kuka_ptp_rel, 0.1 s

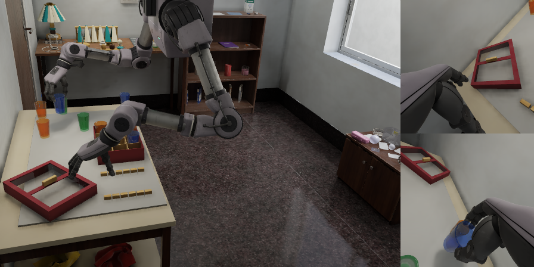R joints 1 33 106 52 -72 -32, 465 -361 192, 0 -1 -100, 77 63 0, 48, tips 15 12 124, 23 75 125, 5 75 125, -12 42 57, -27 39 52. L joints -26 29 130 25 -63 2, 350 320 193, 0 0 -100, -96 28 0, 96, tips 15 12 123, 26 -105 124, 5 -106 125, -16 -106 122, -40 -102 103. Torso joints 603. Base. Camera 371 1377 862, -30 -84 -45, -95 30 6

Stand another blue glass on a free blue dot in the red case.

R: PTP_REL {A1 -2.90, A2 -1.50, A3 3.96, A4 -2.20, A5 -0.27, A6 1.37}
R: GRIP(33.2)
R: SET_ring({ring_x -0.2, ring_y 1.6, ring_z -1.4})
L: PTP_REL {A1 0.09, A2 -0.08, A3 -0.03, A4 0.00, A5 -0.06, A6 -0.06}
